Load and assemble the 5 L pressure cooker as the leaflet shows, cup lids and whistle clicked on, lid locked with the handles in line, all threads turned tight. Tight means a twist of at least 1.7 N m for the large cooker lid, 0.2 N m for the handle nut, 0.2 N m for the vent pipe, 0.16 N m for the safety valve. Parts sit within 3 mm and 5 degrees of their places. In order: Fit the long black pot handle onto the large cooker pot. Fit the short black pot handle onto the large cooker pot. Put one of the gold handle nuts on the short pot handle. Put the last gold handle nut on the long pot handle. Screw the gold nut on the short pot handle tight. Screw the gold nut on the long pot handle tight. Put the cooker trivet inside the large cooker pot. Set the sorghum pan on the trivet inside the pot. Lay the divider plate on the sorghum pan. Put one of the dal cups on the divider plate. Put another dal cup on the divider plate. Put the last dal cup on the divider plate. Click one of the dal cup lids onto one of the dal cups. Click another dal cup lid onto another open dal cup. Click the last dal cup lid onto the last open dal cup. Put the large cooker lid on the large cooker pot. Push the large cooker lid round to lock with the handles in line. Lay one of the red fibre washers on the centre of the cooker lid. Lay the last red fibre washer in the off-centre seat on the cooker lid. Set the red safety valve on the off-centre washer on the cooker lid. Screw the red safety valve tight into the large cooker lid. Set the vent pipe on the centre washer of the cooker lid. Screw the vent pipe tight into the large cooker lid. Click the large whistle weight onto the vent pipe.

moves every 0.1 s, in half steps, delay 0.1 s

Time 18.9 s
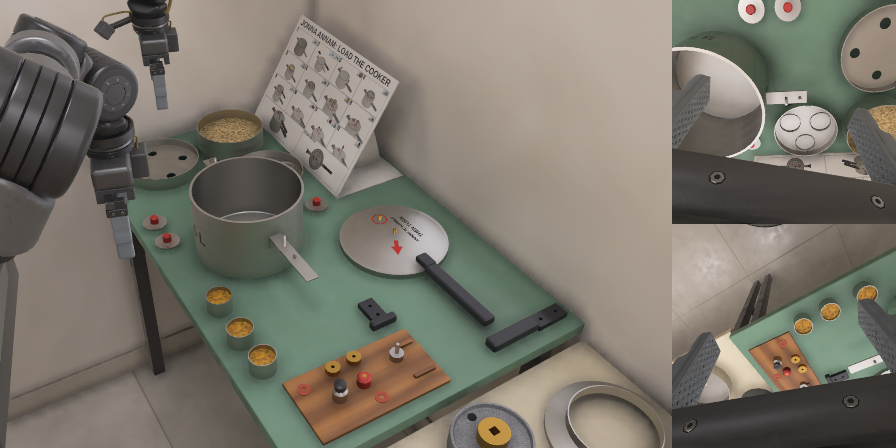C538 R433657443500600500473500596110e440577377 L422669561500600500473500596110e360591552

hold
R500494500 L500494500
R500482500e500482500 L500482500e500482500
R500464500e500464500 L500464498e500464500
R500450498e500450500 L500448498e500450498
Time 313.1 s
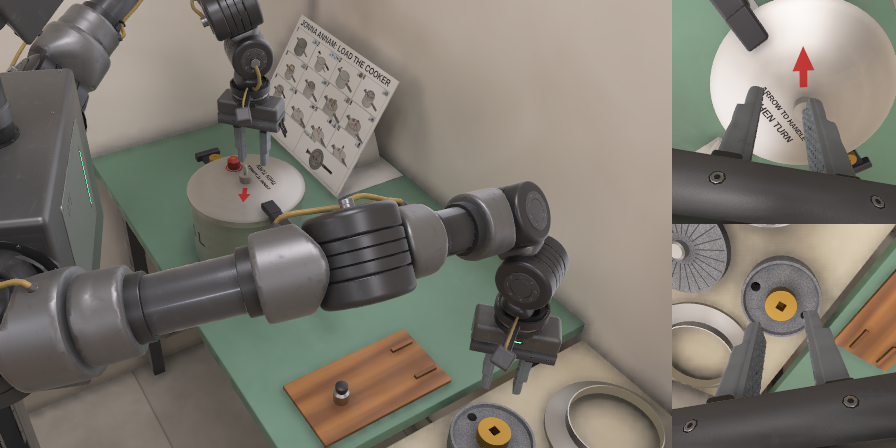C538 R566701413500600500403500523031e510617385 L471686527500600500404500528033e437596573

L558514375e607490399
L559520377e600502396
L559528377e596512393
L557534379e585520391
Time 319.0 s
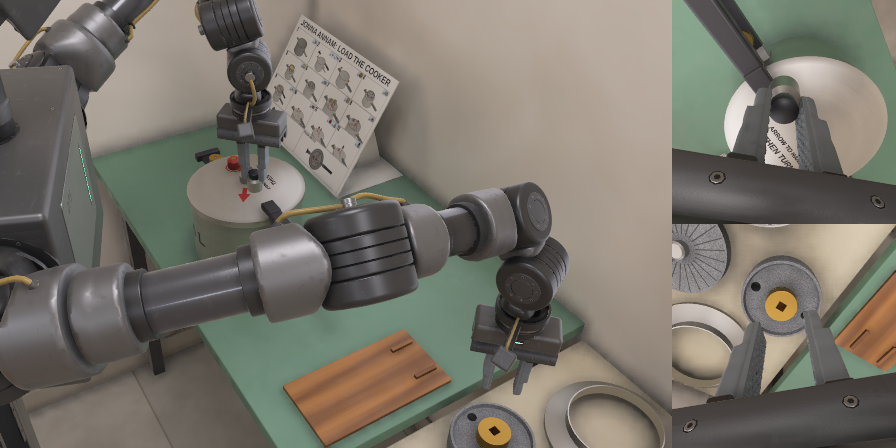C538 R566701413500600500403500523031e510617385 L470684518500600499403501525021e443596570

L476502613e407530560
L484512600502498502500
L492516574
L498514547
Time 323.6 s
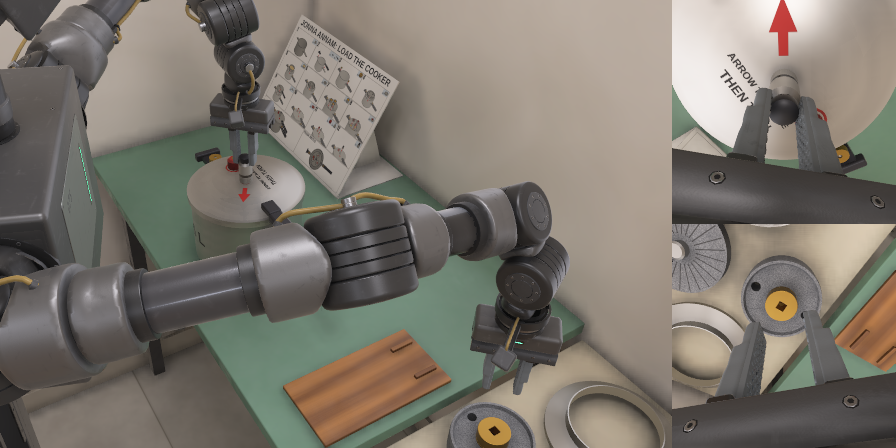C538 R566701413500600500403500523031e510617385 L464695542500600500403500524021e425607585

hold
hold
hold
hold
L500486500
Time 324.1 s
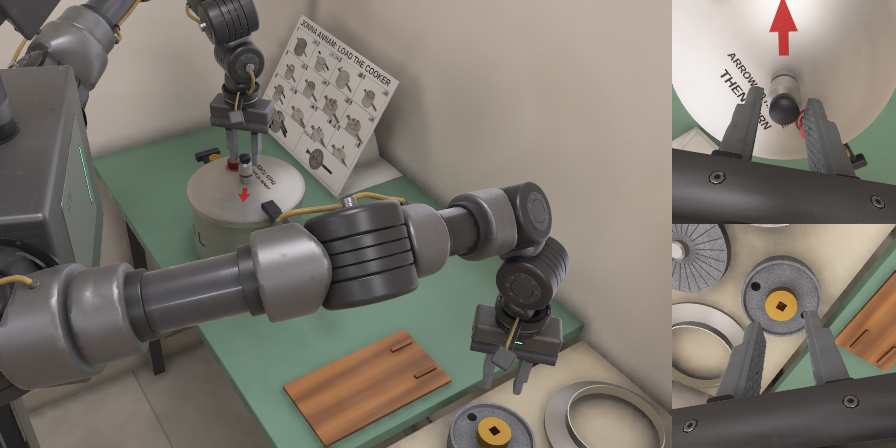C538 R566701413500600500403500523031e510617385 L464695542500600500403500524033e425607585

L498472502
L496454511500498500500
L487450522500494500537
L474466553500488500500e436494517
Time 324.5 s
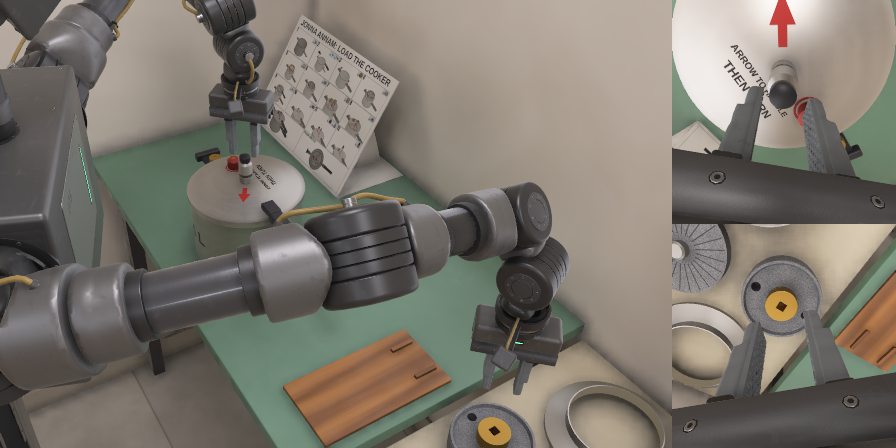C538 R566701413500600500403500523031e510617385 L463687544501600500402500522033e420604585

L463492581500484500500e417514526
L460514588500484502500e418536532
L464522577500486502500e434546527
L475522555e456536517
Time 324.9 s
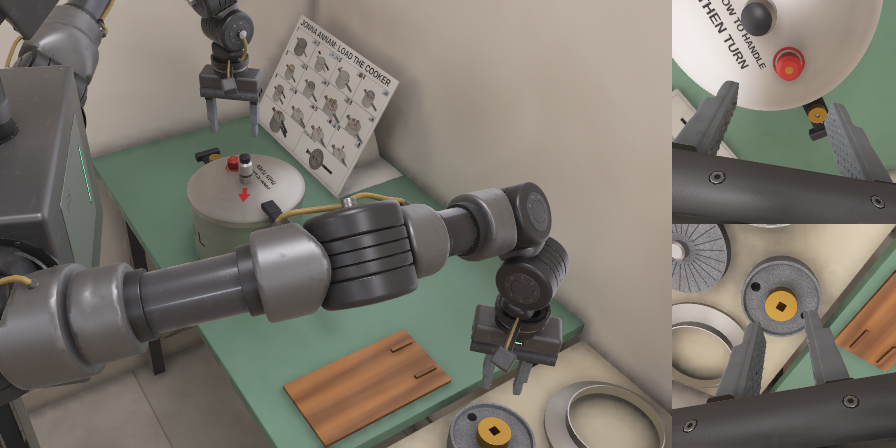C538 R566701413500600500403500523031e510617385 L457687558500600499401500513070e408607589

L485514533502494500500e473514507
L494506513e488504502
hold
hold
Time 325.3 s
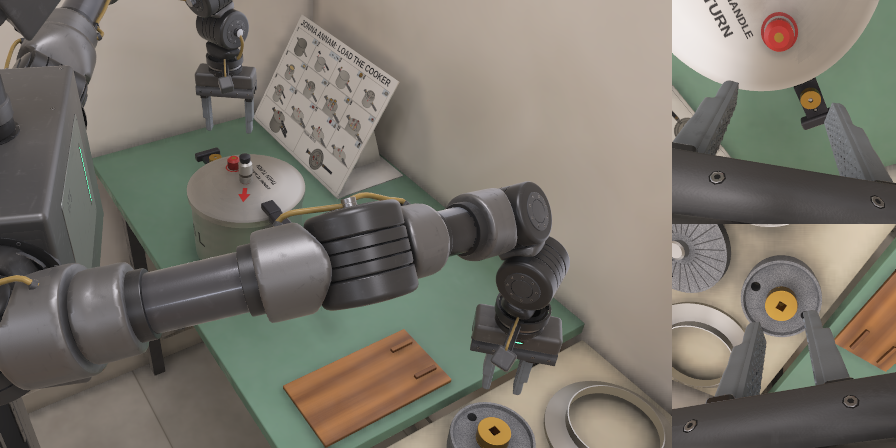C538 R566701413500600500403500523031e510617385 L454690564500600500400500510070e402612592

hold
hold
hold
hold
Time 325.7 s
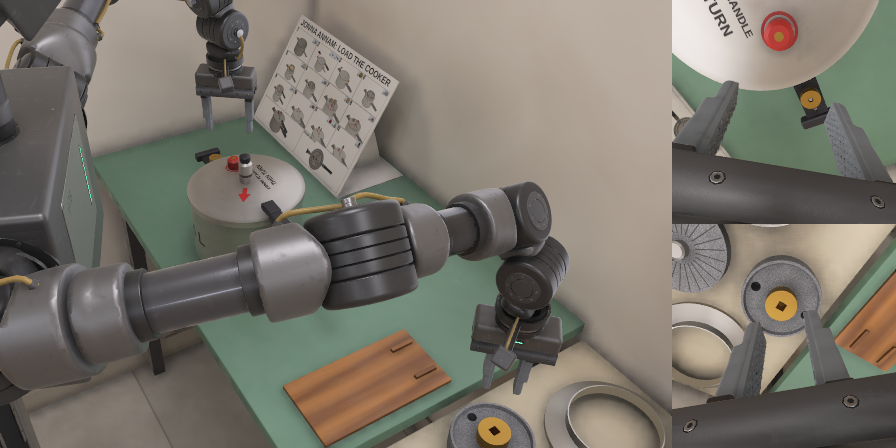C538 R566701413500600500403500523031e510617385 L454690564500600500400500510070e402612592

hold
hold
hold
hold
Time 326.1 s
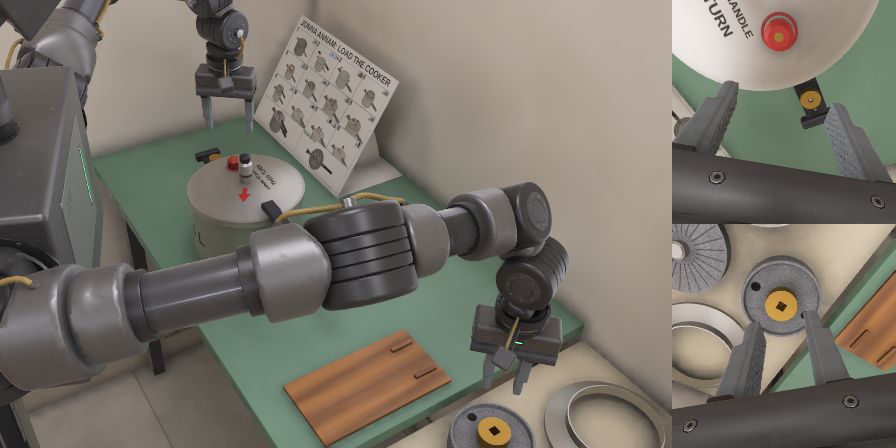C538 R566701413500600500403500523031e510617385 L454690564500600500400500510070e402612592

hold
hold
hold
hold
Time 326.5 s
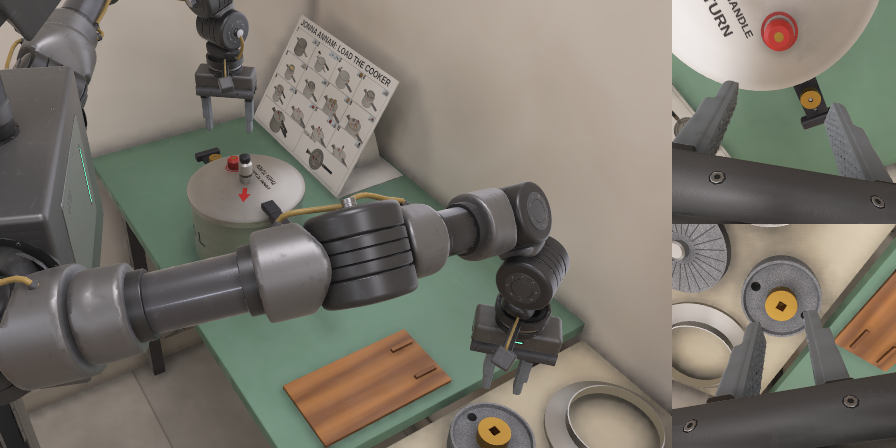C538 R566701413500600500403500523031e510617385 L454690564500600500400500510070e402612592

done
